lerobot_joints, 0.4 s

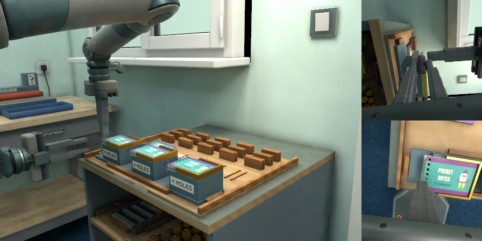R joints 100 6 -109 98 -82 71 -91, 535 65 100, -1 0 -100, 0 -100 0, 0. L joints 4 24 -71 130 -73 -76 165, 459 65 74, 100 -1 -1, 1 7 100, 19. Torso joints 710. Base. Camera 39 -821 360, 67 71 -23, 72 -69 -3
{"right_j1.pos": 99.8, "right_j2.pos": 6.1, "right_j3.pos": -109.3, "right_j4.pos": 98.1, "right_j5.pos": -82.4, "right_j6.pos": 70.8, "right_j7.pos": -90.9, "right_grip.pos": 0, "left_j1.pos": 4.3, "left_j2.pos": 23.9, "left_j3.pos": -70.8, "left_j4.pos": 129.8, "left_j5.pos": -72.8, "left_j6.pos": -76.2, "left_j7.pos": 165.4, "left_grip.pos": 15, "t1.pos": 710.3, "forward.pos": 0.0, "left.pos": 0.0, "turn_left.pos": 0.0}

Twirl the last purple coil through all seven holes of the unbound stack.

{"right_j1.pos": 99.7, "right_j2.pos": 6.1, "right_j3.pos": -109.3, "right_j4.pos": 98.0, "right_j5.pos": -82.4, "right_j6.pos": 70.9, "right_j7.pos": -91.0, "right_grip.pos": 0, "left_j1.pos": 5.2, "left_j2.pos": 23.9, "left_j3.pos": -70.8, "left_j4.pos": 129.2, "left_j5.pos": -72.5, "left_j6.pos": -76.2, "left_j7.pos": 161.3, "left_grip.pos": 14, "t1.pos": 710.3, "forward.pos": 0.0, "left.pos": 0.0, "turn_left.pos": 0.0}
